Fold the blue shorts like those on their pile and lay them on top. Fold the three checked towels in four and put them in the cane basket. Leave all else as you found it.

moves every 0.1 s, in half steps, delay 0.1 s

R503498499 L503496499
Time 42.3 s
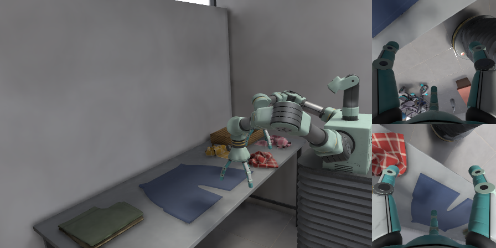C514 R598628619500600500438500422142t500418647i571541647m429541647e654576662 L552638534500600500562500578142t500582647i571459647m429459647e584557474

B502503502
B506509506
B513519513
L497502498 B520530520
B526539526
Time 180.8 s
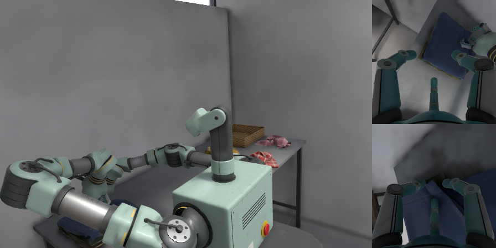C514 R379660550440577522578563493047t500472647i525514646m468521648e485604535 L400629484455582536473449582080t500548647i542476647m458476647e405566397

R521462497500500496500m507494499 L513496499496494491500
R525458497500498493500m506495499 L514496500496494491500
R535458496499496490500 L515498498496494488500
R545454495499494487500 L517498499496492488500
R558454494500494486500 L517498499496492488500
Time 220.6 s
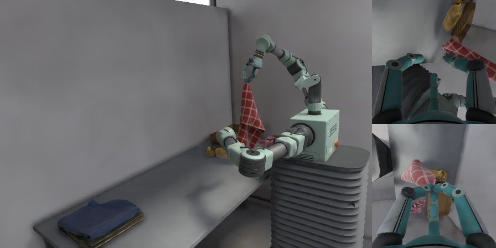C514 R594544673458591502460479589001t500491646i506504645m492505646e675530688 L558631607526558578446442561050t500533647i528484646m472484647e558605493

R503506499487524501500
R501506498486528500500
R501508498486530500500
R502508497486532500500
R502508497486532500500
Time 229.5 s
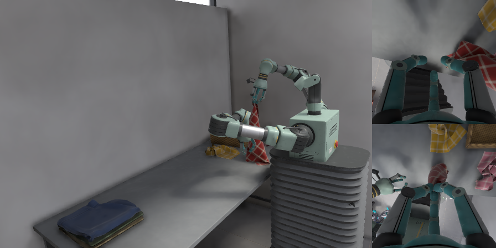C514 R612583695470595502589527537001t500491646i507503645m493505646e693550712 L582645638510596527461478590034t500525646i521488646m478487647e537581565

R530536535 L541526547481500507500
R527530529500500496500 L536522541484500507500
R523526524500500496500 L530518535487500506500
R519520519 L524514527490502505500
R513514513 L519510519492502502500
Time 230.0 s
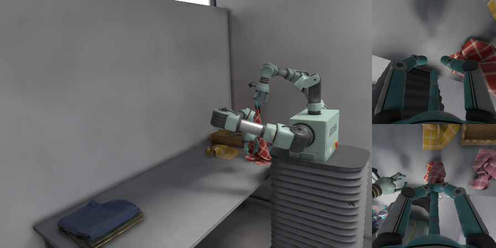C514 R617590702473596502590524537001t500491646i507503645m493505646e698554715 L589650647505599516463487592034t500525646i521488646m478487647e541579585

R507508507 L511506512
L507502504497500501500
hold
hold
hold
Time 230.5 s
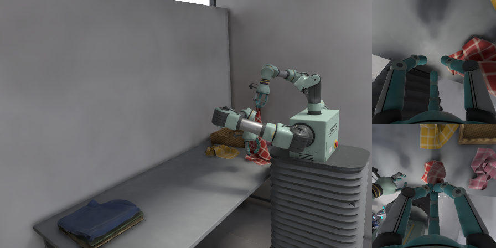C514 R618591703474596502590524537001t500491646i507503645m493505646e699555716 L590651649505599513463489592034t500525646i521488646m478487647e543579589

hold
hold
R499496494 L498498496
hold
hold
hold
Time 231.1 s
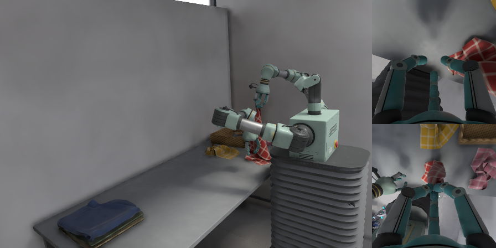C514 R618591703474596502590524537001t500491646i507503645m493505646e699555715 L590651648504599513463489592034t500525646i521488646m478487647e543579588

hold
L507502504500498500500
L514508511
L524516522497494501500
L533522530494492501500
L539528539492490502500
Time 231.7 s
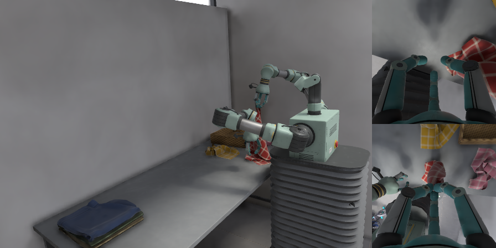C514 R618591703474596502590524537001t500491646i507503645m493505646e699555715 L593653651504599512461491592034t500525646i521488646m478487647e544581593

L543532544492490502500
L543534544492488502500
L543534541492488502500
L540534537492488502500
L537534535493488503500
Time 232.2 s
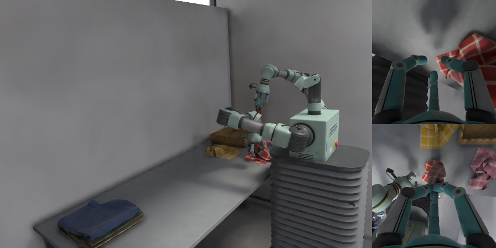C514 R618591703474596502590524537001t500491646i507503645m493505646e699555715 L601660660502600506454496589034t500525646i521488646m478487647e552585608

L534534533494490501500
L531532529496492502500
L528532527
L526530523497496501500
L522528521497498501500
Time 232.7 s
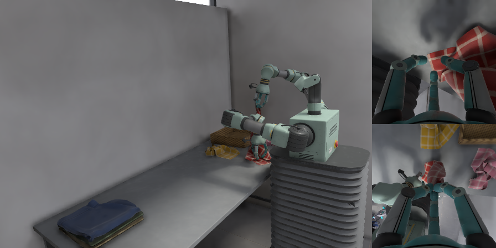C514 R618591703474596502590524537001t500491646i507503645m493505646e699555715 L607667666501600502449498586034t500525646i521488646m478487647e559590618

L519524519497496501500
L515520514
L511514509499498502500
L505508503
hold
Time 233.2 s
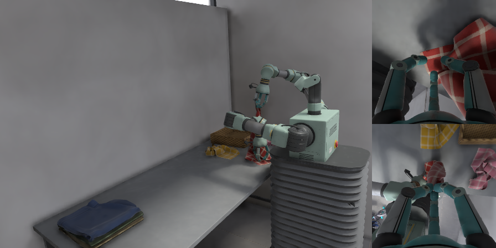C514 R618591703474596502590524537001t500491646i507503645m493505646e699555715 L610672670500600500448500585034t500525646i521488646m478487647e562593622

hold
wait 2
L502504497
L501510498
L501518498
L499520497
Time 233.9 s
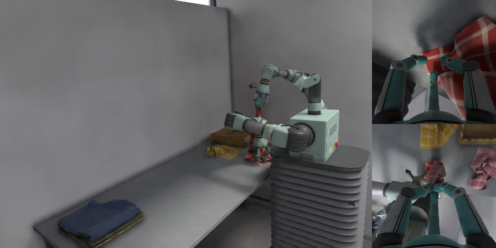C514 R618591703474596502590524537001t500491646i507503645m493505646e699555715 L610674670500600500448500585034t500525646i521488646m478487647e562594623

L499520497
L499518497
L499514497
L501510498
L502506497
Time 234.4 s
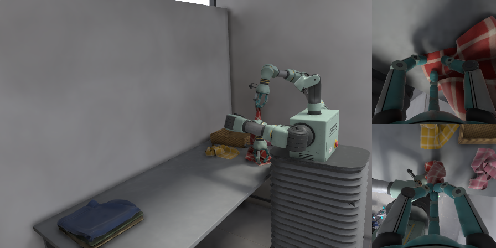C514 R618591703474596502590524537001t500491646i507503645m493505646e699555715 L610677670500600500448500585033t500524646i521488646m479487646e562596623

L500506496
Lt500501500
R499498497 L499504497
Li501499501
L499502497
Lt500501501
Li501498501
hold
Lm499500501
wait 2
Lt500495500i497502500m504503500
Li496502500
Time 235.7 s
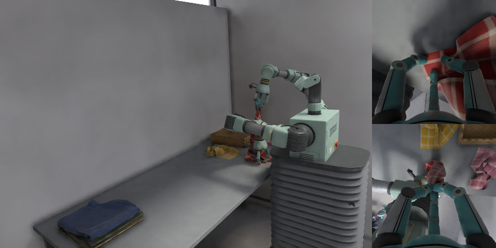C514 R618591703474596502590524537001t500491646i507503645m493505646e699555715 L610677670500600501448499585032t500524647i521488646m479488647e562596623

Lt500494500m504503500
Lt500495500i496502500m504502500
Lt500495500i497502500m504502500
Lt500495500i497502500m504502500
Lt500495500i497502500m504502500
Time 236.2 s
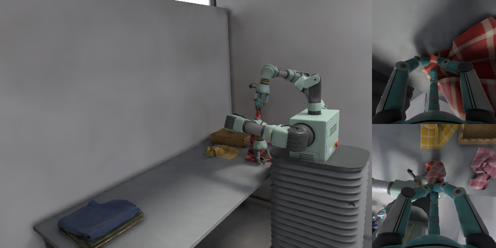C514 R618591703474596502590524537001t500491646i507503645m493505646e699555715 L610677670500600501448499585017t500515646i516491646m486492646e562596623

Lt500495500i497502500m504502500
Lt500496500i497502500m504502500
Lt500496500i497502500m504502500
L500504496t500496500i497502500m504502500
Lt500496500i496502500m504502500
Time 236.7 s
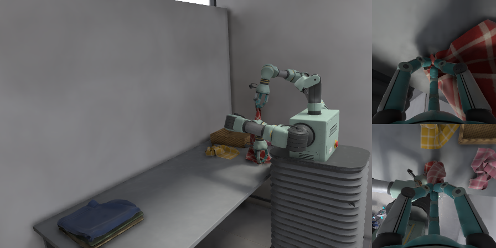C514 R618591703474596502590524537001t500491646i507503645m493505646e699555715 L610677670500600501448499585006t500507646i513493646m490494647e562596623

Lt500496500i496502500m504502500
L499502497t500496500i495502500m501500500
Lt500496500i499499500
Lt500498499i498500499m502501499
Lt500487492i482510489m519511488
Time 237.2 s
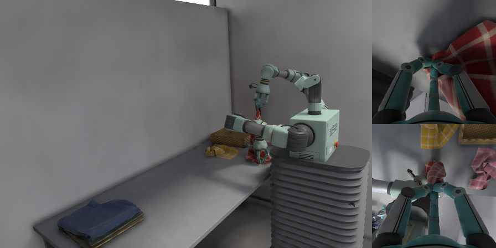C514 R618591703474596502590524537001t500491646i507503645m493505646e699555715 L610677670500600501448499585003t500504647i511493647m491494647e562596623

Lt500476483i468518475m532518474
Lt500469474i461523462m538522461
Lm537522461
Li467520466
L500502496t500471476
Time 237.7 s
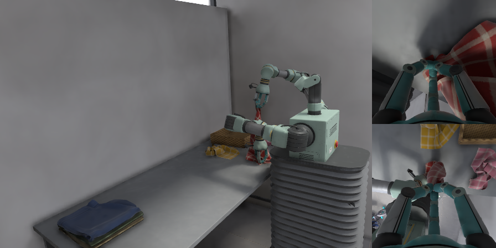C514 R618591703474596502590524537001t500491646i507503645m493505646e699555715 L610677670500600501448499585000t500502645i505495644m495495646e562597623

hold
Li467521465
hold
L499504497
hold
hold
L500502496
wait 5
L499504497
hold
hold
hold
L499492497
L500484496
